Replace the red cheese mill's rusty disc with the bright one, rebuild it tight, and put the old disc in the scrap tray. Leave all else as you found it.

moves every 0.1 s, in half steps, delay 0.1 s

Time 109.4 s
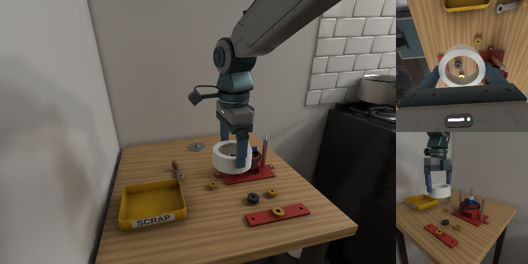C523 R517567356500600500477500597096e552469285

R460576422
R465582428
R473584444e492512525
R482580463
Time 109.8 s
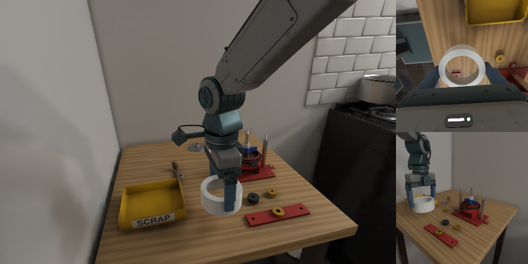C523 R509584341500600500477500597096e548469286

R492562482
R497540495
R500522500
R501514499
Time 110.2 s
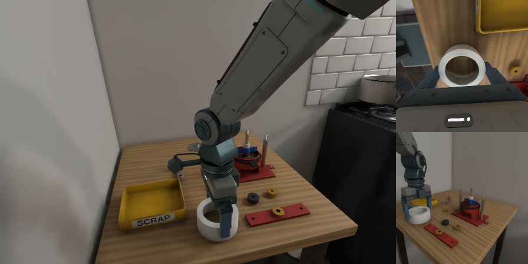C523 R508594339500600500477500597096e548472291

R500508500
hold
hold
R500506500500500500513
hold
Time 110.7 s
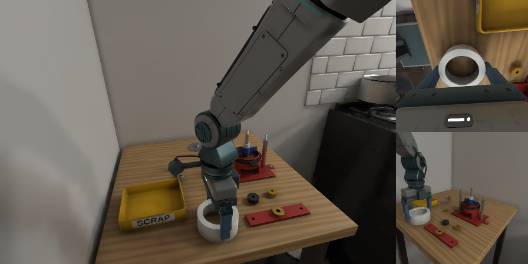C523 R508594339500600500477500597096e548472292

hold
hold
R501494499
R500488500
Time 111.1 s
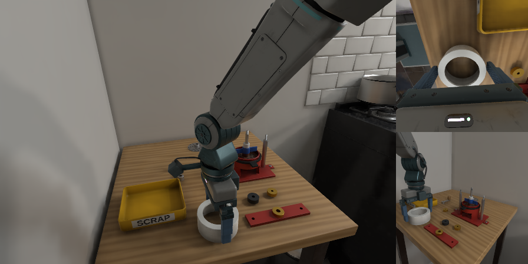C523 R508595339500600500477500597109e547472292

R500474500
R500458500
R505444510500500500460
R514434529500502500460
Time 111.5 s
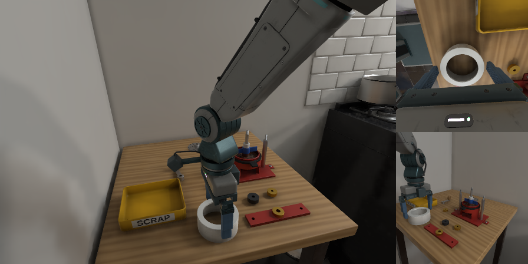C523 R509587339500600500477500597100e548469287

R524432551500500500460
R534436567500500500465
R539440577
R542446583
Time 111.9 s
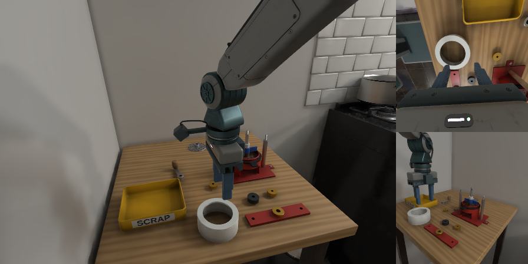C523 R514575350500600500477500597035e552469286

R545450585
R546452587
R545454588
R545458588
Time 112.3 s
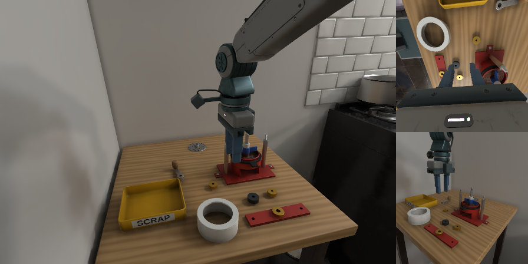C523 R523563369500600500477500597035e555474293

R545464591
R547470592
R542484583
R534504565
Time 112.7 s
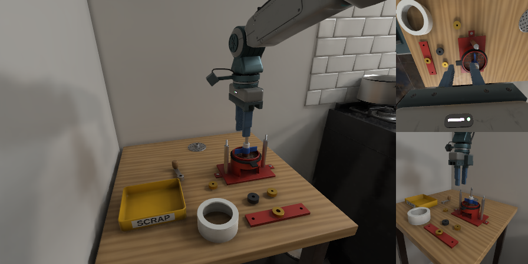C523 R532557386500600500477500597035e558482304

R521530543
R510556519
R502564504
R500552500
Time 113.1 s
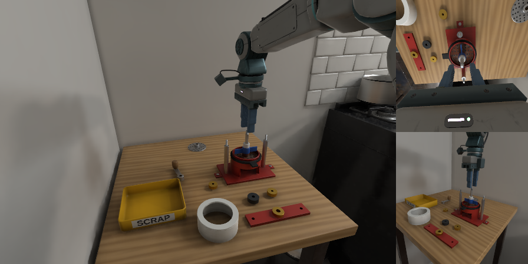C523 R535564393500600500477500597035e559488310

R500530500500500500500
hold
hold
hold
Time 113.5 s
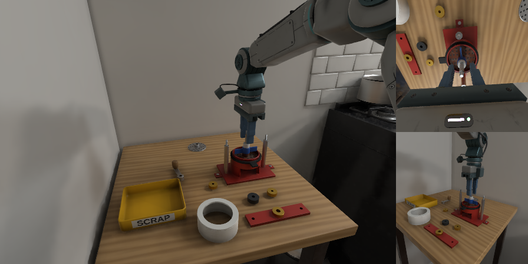C523 R535570393500600500477500597035e559489311

R500500500
R500504500
R500520500
R500534500
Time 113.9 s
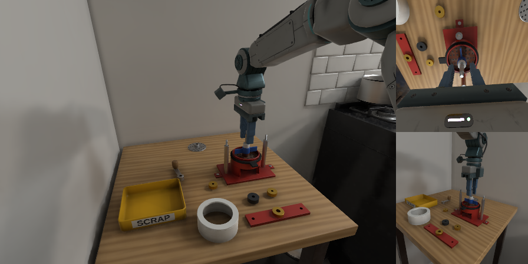C523 R535571393500600500477500597035e559490311

R500528500
hold
hold
R500500500500500500475
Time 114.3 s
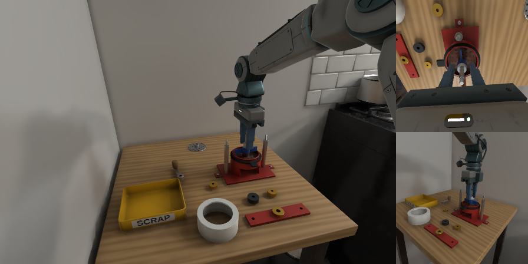C523 R535575393500600500477500597030e559490312

R500500500
hold
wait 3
R500480500
R500456500e504490490
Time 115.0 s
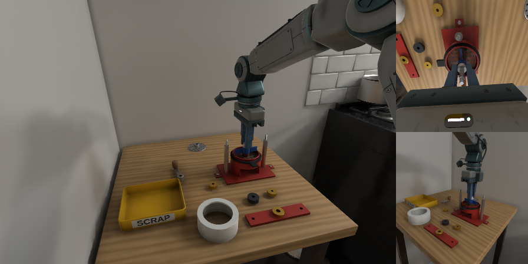C523 R535575393500600500477500597019e559490312

R500426500
R497412500500502500500
R480424493500506500500
R459452485500512500500
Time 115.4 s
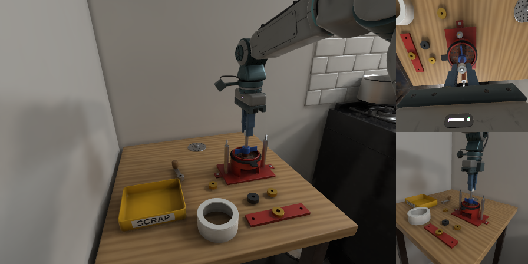C523 R534558393500600500479500598019e558486309

R432492477500520500500
R410524471500526500500
R405550469500528500500
R412564470500528500500
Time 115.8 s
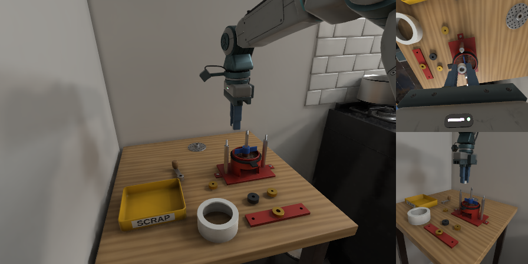C523 R520559388500600500493500600019e551484307

R422576473500530500500
R428584476500530500500
R441594479500528500500
R454600486500526500500
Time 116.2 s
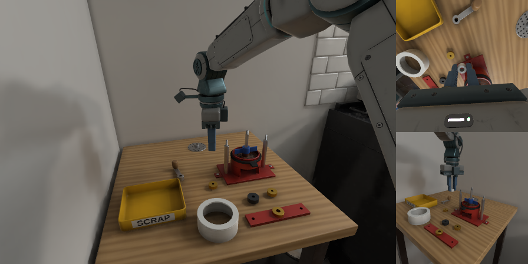C523 R504575382500600500514500599019e543487310

R471596490501524501500
R484584494501518501500
R493560496501510501500
R499540499
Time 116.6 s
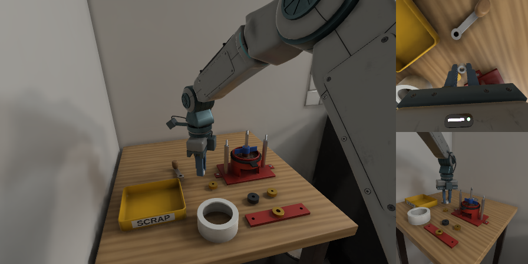C523 R499594380500600500528500596019e539492315

R500524500500500500500
R503516500
R500508500
hold
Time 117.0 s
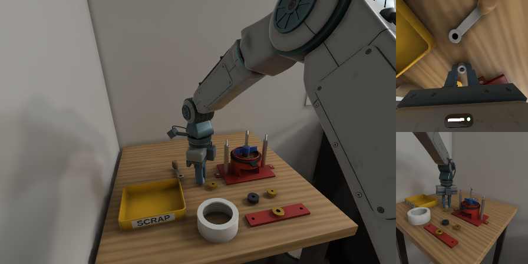C523 R499598380500600500529500596019e538494316

hold
hold
R501504501500500500513
hold
hold
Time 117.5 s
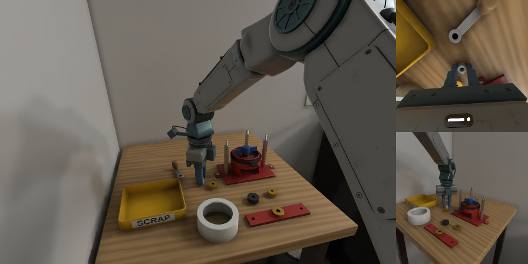C523 R499599381500600500529500596032e538494317

hold
R499496499
R500480500e507494495
R500458500500498500506e511486488
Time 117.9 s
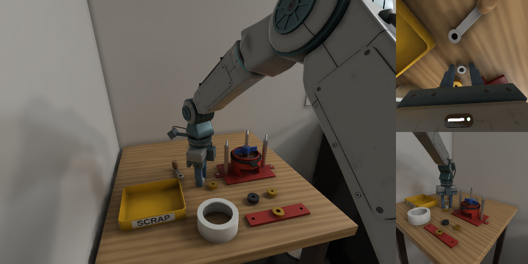C523 R499597381500600500529500596032e539493316

R506430502500494500500
R513412503500488500500
R525400508500480500500
R539400513500474500500
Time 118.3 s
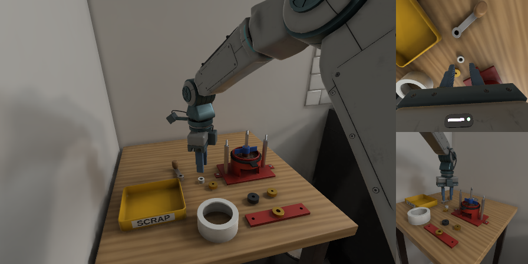C523 R501581381500600500521500598032e542488311

R553406518500472500500
R566416522499472499500
R577424525499470499500
R582434528499470501500
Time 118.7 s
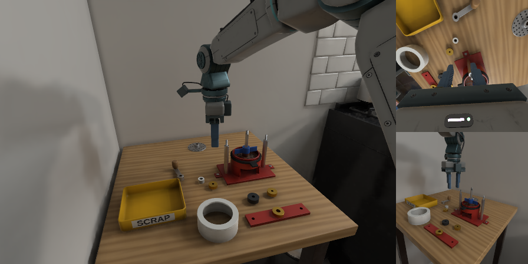C523 R514563386500600500500500600038e549484307

R590448529499472501500
R593464531500474500500
R578496527500476500500
R555526519500482500500
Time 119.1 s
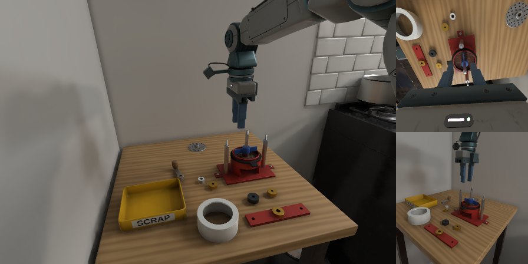C523 R532556392499600500481500598038e557486308

R529560510500490500500
R510582504
R501578499
R500554500
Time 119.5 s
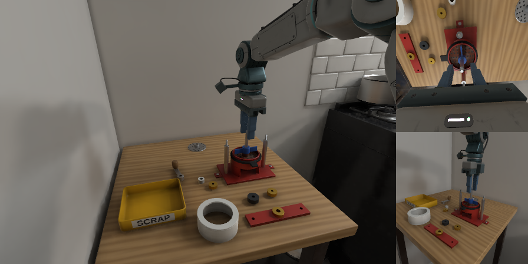C523 R535571393499600500477500597038e559489311

R500526500
hold
hold
hold
R500500500
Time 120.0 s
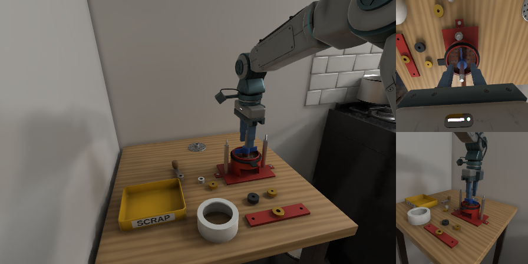C523 R535573393500600500477500597038e559490312

R500502500
R500512500
R500524500499498499500
R500528500e509512508
R499524499
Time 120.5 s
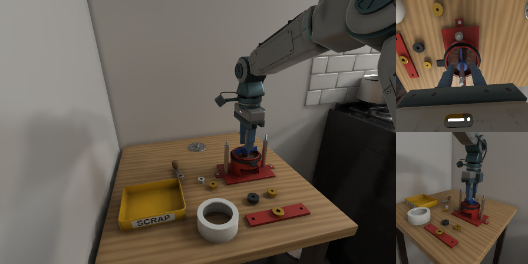C523 R535577393500600499476501597038e560492313

hold
R500504500
hold
R501500501500500500475
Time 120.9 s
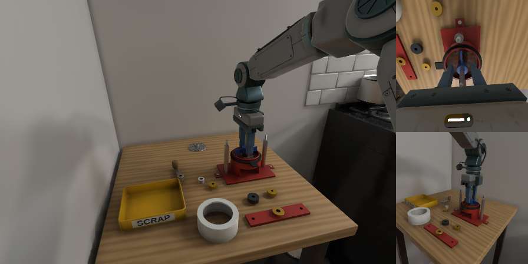C523 R535579393500600499476501597038e560492314

hold
hold
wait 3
R500486500
R500470500
